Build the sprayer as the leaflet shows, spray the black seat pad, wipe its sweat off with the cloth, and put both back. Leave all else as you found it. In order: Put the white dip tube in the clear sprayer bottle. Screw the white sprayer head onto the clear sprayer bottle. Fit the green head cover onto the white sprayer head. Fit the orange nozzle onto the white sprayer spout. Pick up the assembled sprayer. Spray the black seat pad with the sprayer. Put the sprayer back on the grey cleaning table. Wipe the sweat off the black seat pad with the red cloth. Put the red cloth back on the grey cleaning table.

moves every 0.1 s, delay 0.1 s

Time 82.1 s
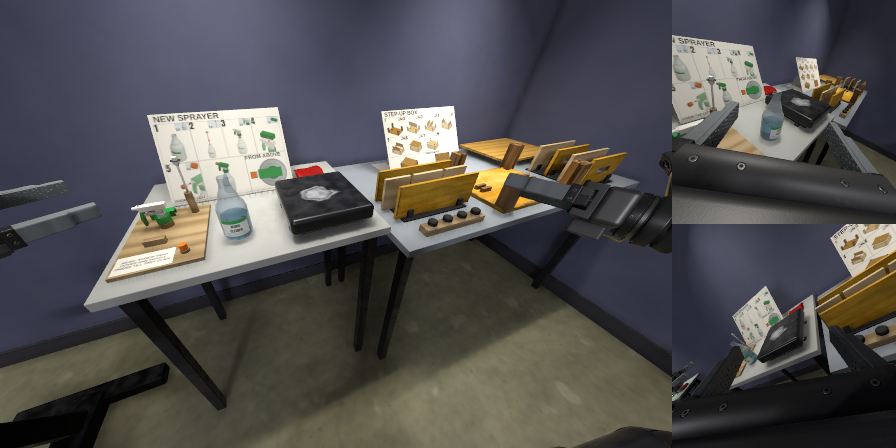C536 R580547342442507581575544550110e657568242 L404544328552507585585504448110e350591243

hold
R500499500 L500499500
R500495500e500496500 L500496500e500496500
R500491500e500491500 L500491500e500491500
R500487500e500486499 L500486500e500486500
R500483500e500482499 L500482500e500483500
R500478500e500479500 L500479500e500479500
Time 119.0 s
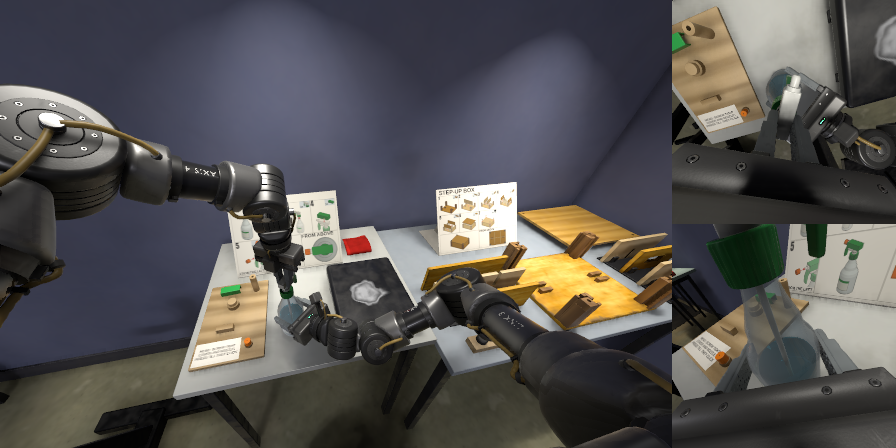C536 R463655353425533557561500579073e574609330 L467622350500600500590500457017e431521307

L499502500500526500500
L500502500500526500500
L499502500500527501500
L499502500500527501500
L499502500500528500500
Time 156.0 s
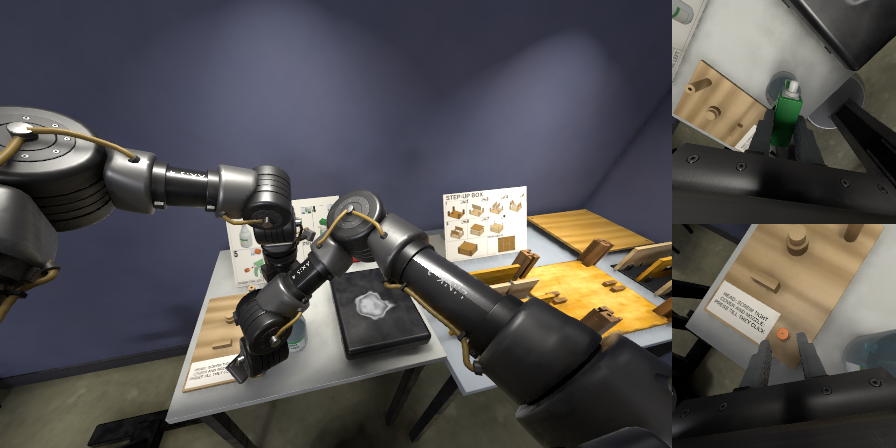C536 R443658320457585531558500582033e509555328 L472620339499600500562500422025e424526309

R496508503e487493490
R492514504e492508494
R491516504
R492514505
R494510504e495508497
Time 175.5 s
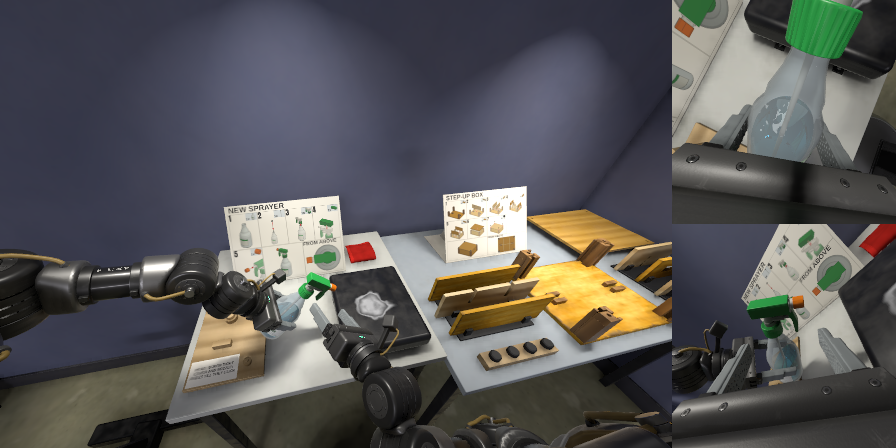C536 R496624332449519584570566527084e577650272 L468646344541584535541517410076e384566299

R492499508498502500500e480504494
R487500515497503500500e471505489
R483502520496504500488e465504490
R482503525496504500500e468500503
R482505527497504500500e477496516
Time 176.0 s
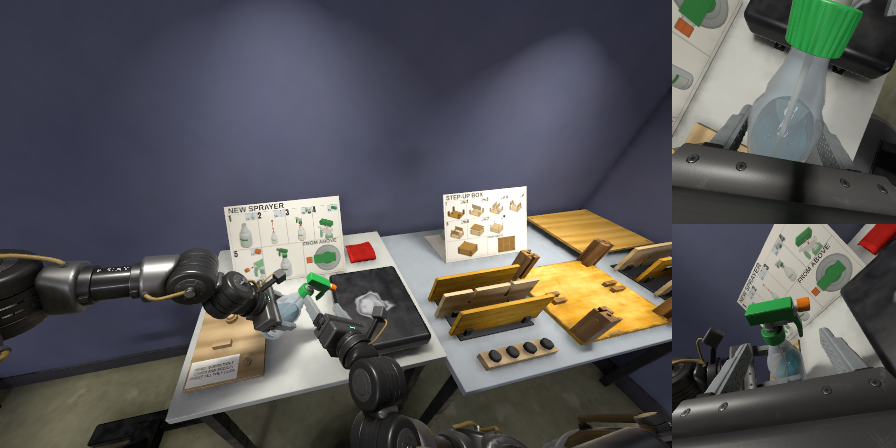C536 R491624338453522585571567521083e566652269 L468646344541584535541517410076e384566300

R486505524498503500500
R490505519
R494503512499500500500
R497502506
R499501502
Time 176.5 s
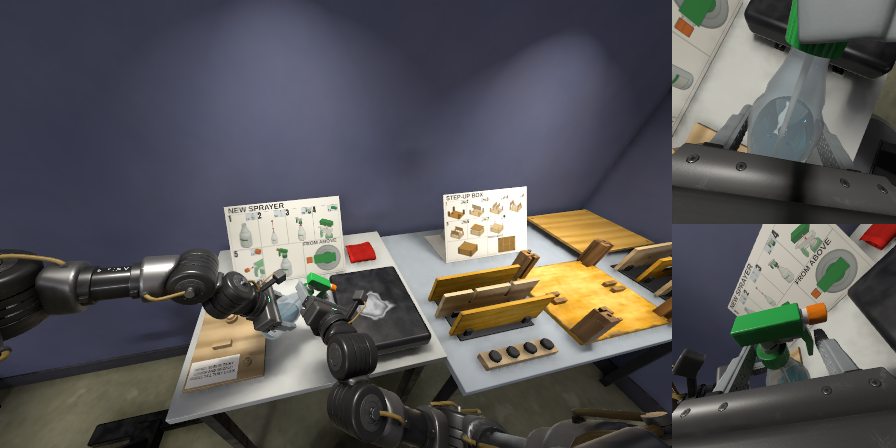C536 R484627349457526586571568516074e560650278 L468646344541584535541517410076e384566299

hold
hold
hold
hold
R500499499
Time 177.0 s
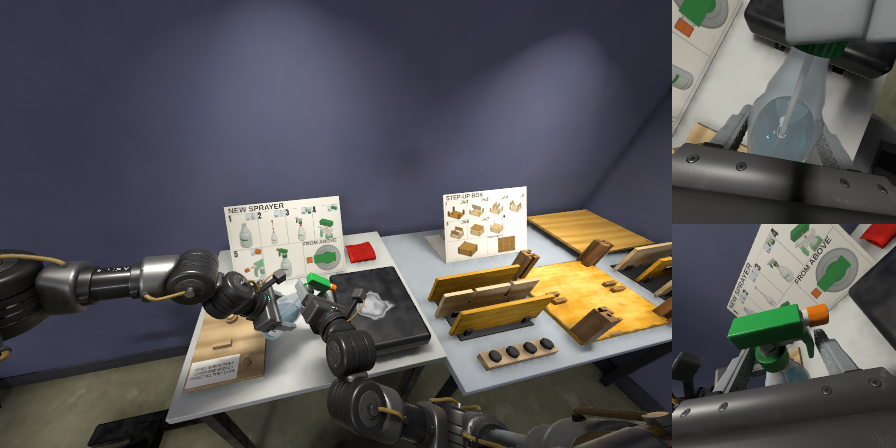C536 R484627350456526586571568516074e561650278 L468646344541584535541517410076e384566299

hold
R500499499
hold
hold
hold
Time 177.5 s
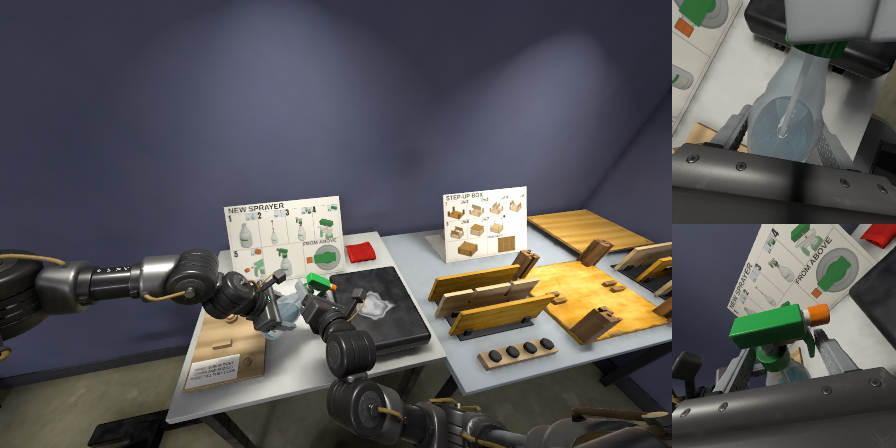C536 R484627349456526586571568516074e560650278 L468646344541584535541517410076e384566299

R498498499500500500472
R497496499
R497496499
R499499500500501500508
R503502501
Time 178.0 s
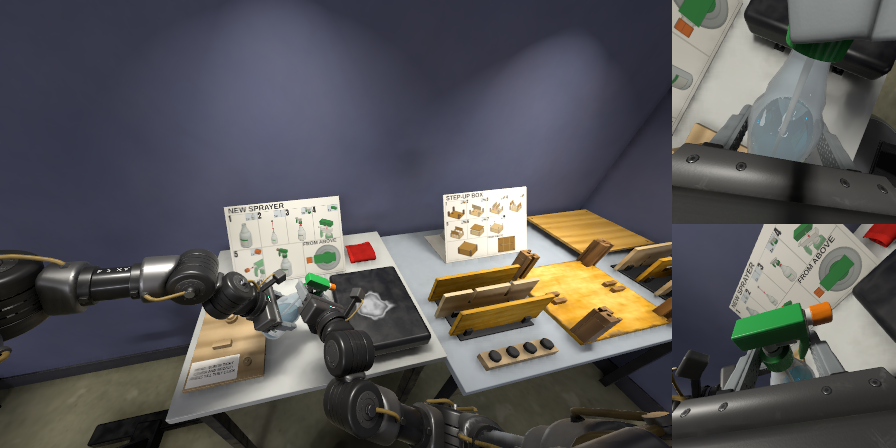C536 R483625349456526586571568516056e558650278 L468646344541584535541517410076e384566299

R505504501
R503503500
R501501500500500499475
R499499499
R497497499500500500500
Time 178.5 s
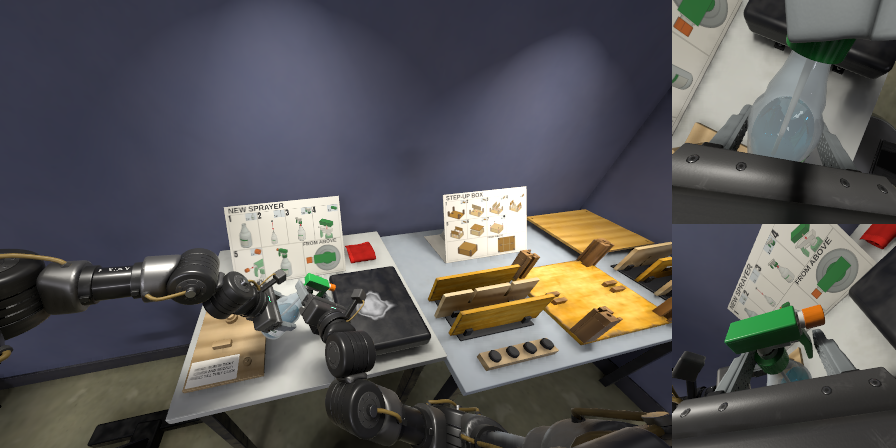C536 R484626349457526587572568516066e559650277 L468646344541585535541517410076e385566300

R498498499
R500499500500500499515
R502502500
R503504500
R503503500
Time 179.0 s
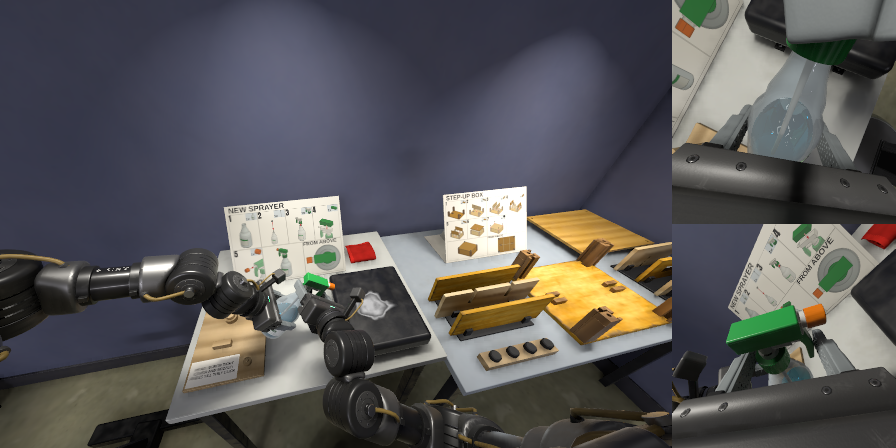C536 R483626349457526586572568516071e559650277 L468646344541584535541517410076e384566300

R502501500500500500474
R499498499
R496496499 L499498499
hold
R500500500500500499514
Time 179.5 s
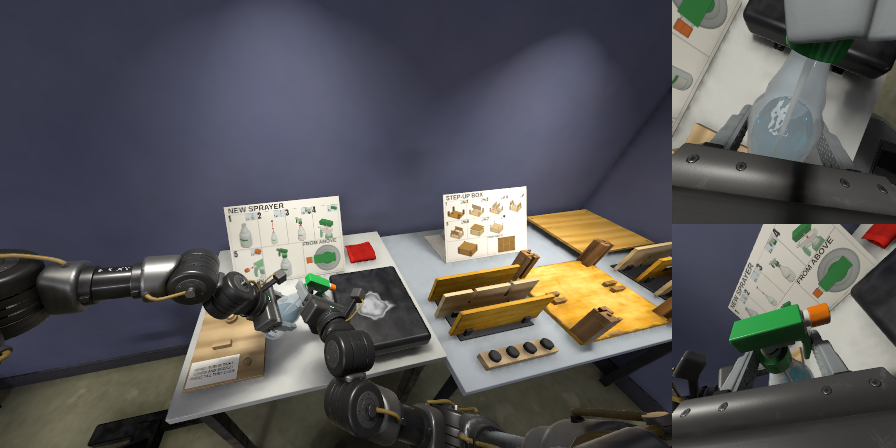C536 R483626349456526586571568516056e558650277 L468646344541584535541517410076e384566300

R504502500
R506504501
R504503500
hold
hold
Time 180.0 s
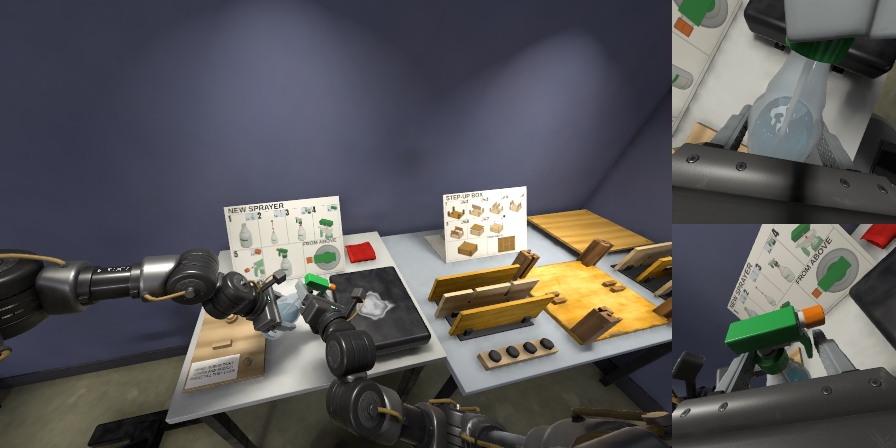C536 R484627349456526586572568516071e560650277 L468646344541585535541517410075e384566300

hold
hold
hold
hold
hold
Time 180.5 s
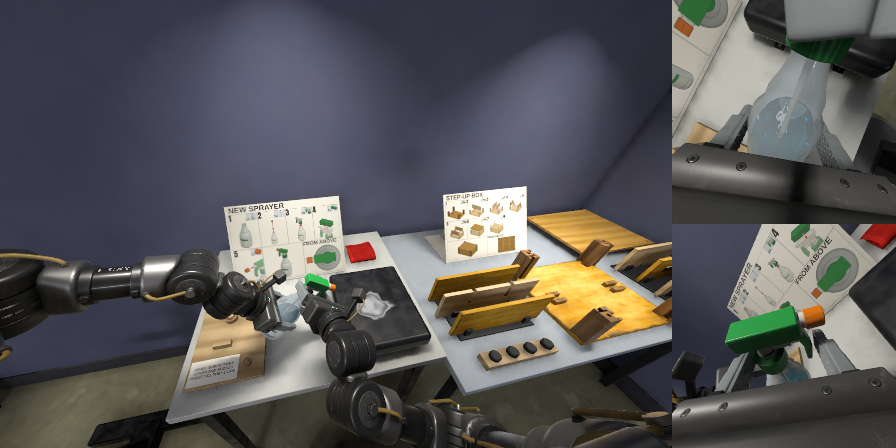C536 R484627349457526586572568516071e560650277 L468646344540585535541518410075e385566300

hold
hold
hold
hold
hold
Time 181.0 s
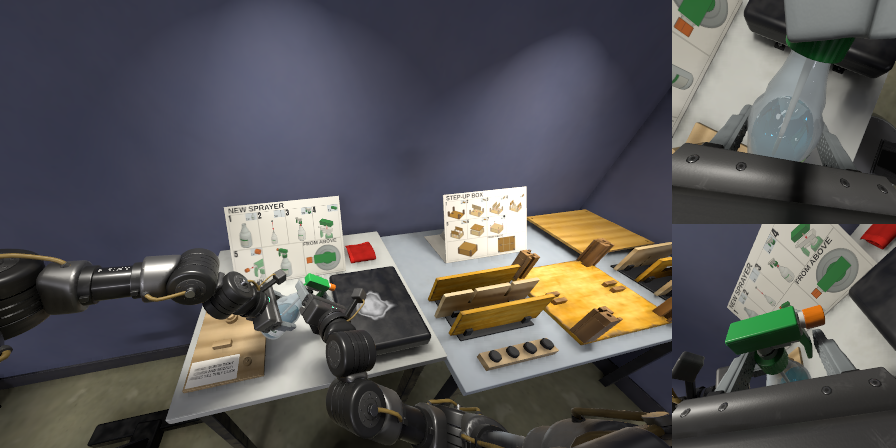C536 R484627349457526586572568516071e560650277 L468646344540585535541518410075e385566300

hold
hold
hold
hold
hold
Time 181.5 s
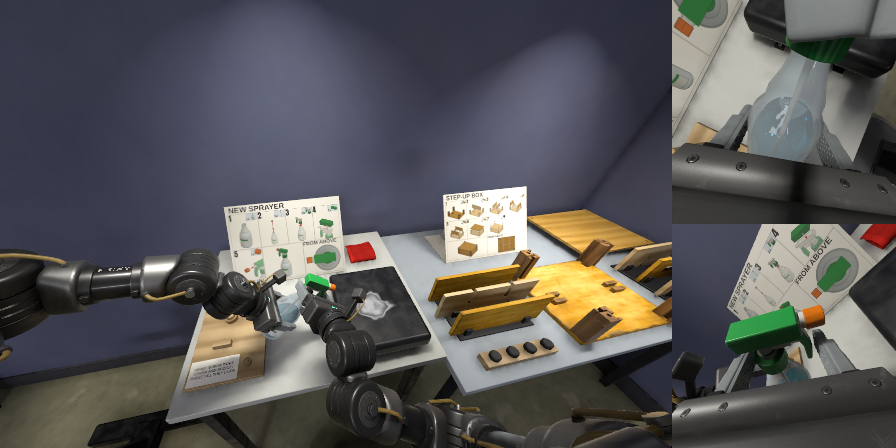C536 R484627349457526586572568516071e560650277 L468646344540585535541518410075e385566300

hold
hold
hold
hold
hold
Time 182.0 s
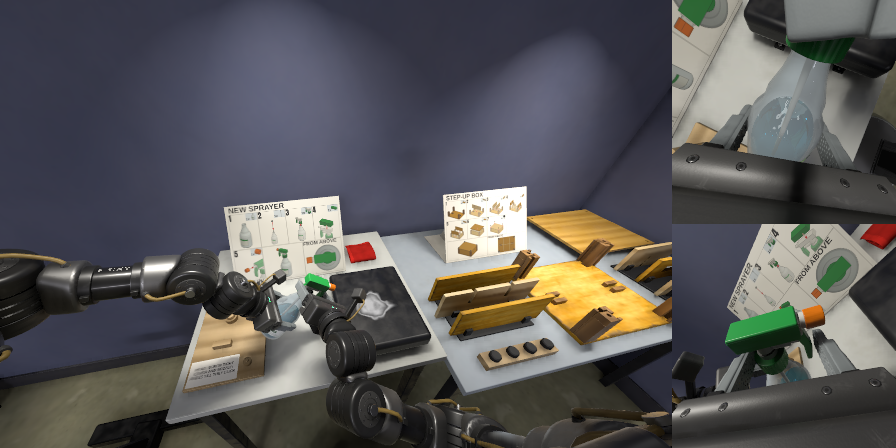C536 R484627349457526586572568516071e560650277 L468646344541585535541518410075e385566300

hold
hold
hold
hold
hold
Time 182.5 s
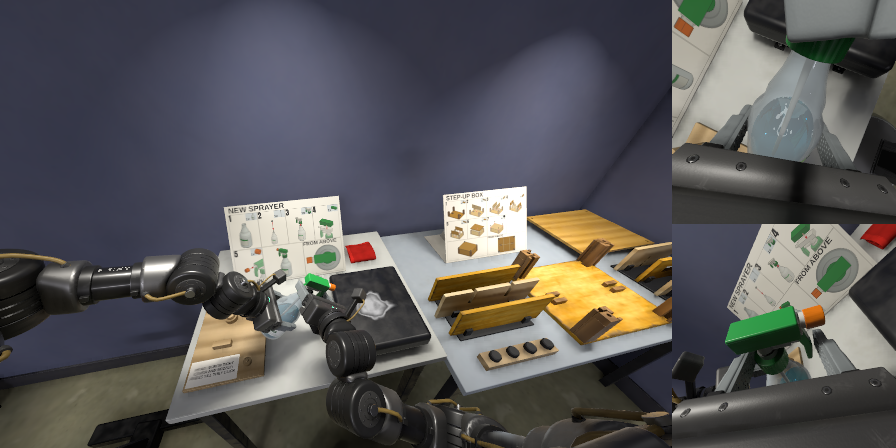C536 R484627349457526586572568516071e560650277 L468646344540585535541518410075e385566300

hold
hold
R500500500500500500517
hold
hold
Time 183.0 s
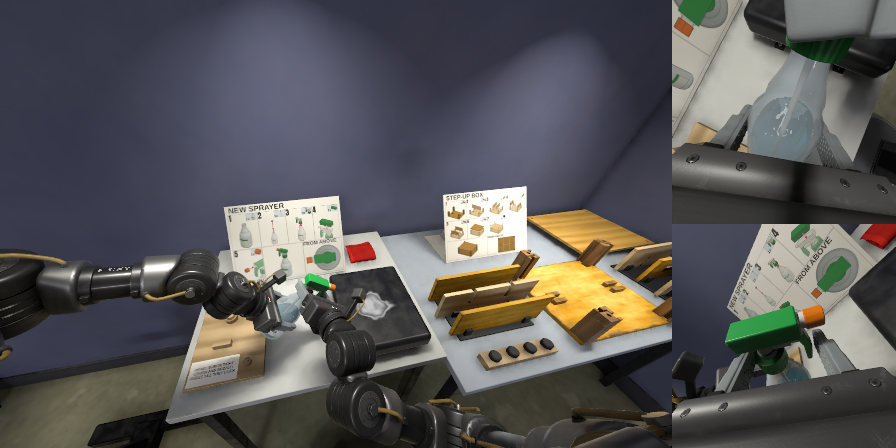C536 R484627349457526586572568516071e560650278 L468646344541585535541517410075e385566300

hold
R500499499
R502498495
R505497491
R509495486500498500500
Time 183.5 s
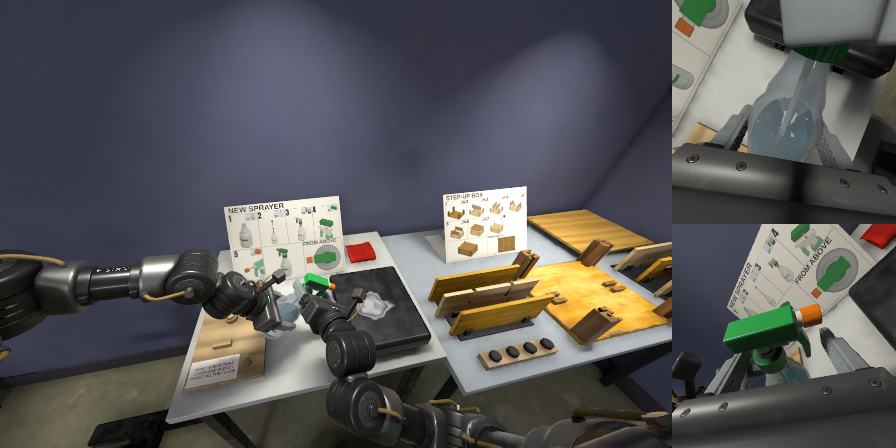C536 R484626348457526586572568516088e560650275 L468646344541584535541517410075e384566299

R514493483500496500500
R518492487500490500500e545493517 L501499499501499499500
R520491493500485500496e583475548 L501499499501498498500
R520493501500483500500e603448572 L503500500502497496500
R519496507499484498500 L503501501503496494500
